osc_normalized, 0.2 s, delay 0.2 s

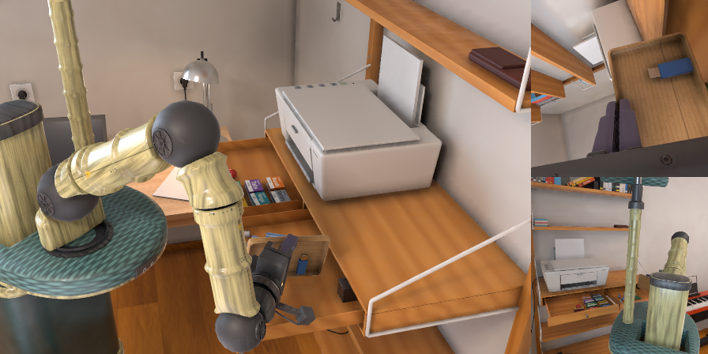R 466 153 1148, -16 99 5, -19 2 -98, 3. Camera 886 -618 1798, -45 74 -50, 85 52 0

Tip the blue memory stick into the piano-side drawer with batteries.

[0.027, -0.033, 0.036, 0.063, 0.083, -0.023, 1.00]
